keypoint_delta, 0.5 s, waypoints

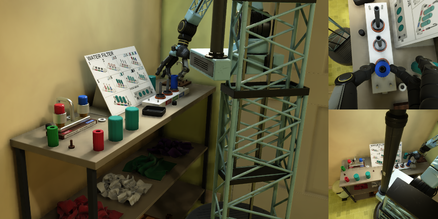R 69 435 1989, -23 93 -28, -81 -3 58, 33, tips 0 -32 176, 30 95 176, 0 25 178, -30 95 176. Camera 1400, 1 30 95, 100 -3 0

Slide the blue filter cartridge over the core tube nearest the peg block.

R500522499488500510512500493t500512497i500500500m500483494r500501500
